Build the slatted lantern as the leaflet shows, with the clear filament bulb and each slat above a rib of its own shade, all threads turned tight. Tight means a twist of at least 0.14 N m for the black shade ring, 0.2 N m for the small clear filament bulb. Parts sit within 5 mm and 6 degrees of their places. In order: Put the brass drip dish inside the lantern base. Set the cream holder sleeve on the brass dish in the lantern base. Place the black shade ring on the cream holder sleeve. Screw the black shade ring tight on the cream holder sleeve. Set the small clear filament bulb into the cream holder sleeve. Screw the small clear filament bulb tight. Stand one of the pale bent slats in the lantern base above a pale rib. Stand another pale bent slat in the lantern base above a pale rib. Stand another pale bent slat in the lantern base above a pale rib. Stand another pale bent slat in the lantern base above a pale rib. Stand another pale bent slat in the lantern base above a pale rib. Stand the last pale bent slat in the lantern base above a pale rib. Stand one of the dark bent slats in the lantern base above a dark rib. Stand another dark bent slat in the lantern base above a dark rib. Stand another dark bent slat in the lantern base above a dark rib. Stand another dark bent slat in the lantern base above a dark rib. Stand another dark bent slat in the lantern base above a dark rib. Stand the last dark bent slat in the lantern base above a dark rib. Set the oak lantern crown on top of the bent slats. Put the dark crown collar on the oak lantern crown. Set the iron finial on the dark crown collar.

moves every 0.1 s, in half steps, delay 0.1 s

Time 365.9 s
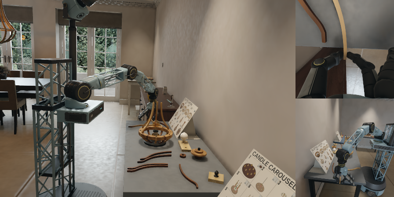C512 R514668812500600500400500492006t500485676i530625657m500514679r470624657e458547725

R500482500m500497498r500494505
R500466498r500494505
R500452494i500497502r500494504
R502434488i500496502m500497499
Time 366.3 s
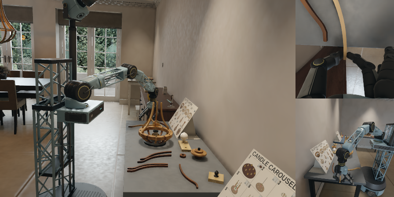C512 R514664812500600500400500492006t500485676i530618663m500514678r470618663e458544724

R503412480
R503398468i500498502
R503394458
R504400448e489410456
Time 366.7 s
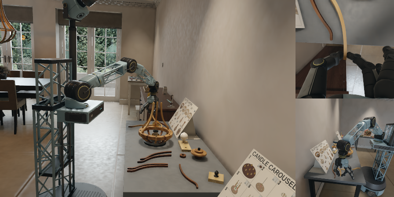C512 R514648808501600501400501492006t500485676i530614665m500514678r470613666e457530719

R506404438e488410450
R506412426i500500499r500500501e490412444
R507420416e490414438
R507430410i500500499r500499501
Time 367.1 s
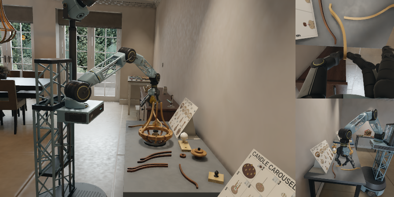C512 R515628795501600501400501492006t500485676i530613666m500514678r470614665e455510708

R509434406
R517436401498502502500i500499501r500500499
R529434397498508502500r500500499
R539436393498512502500
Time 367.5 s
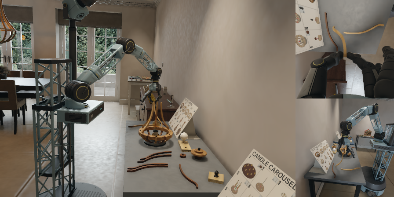C512 R518613776501600501400501493006t500485676i530613665m500514678r470613666e453493694

R545440389498514500500e490450438
R547446387498516500500e488456440
R544452385500518500500e490460440
R542456381500518502500
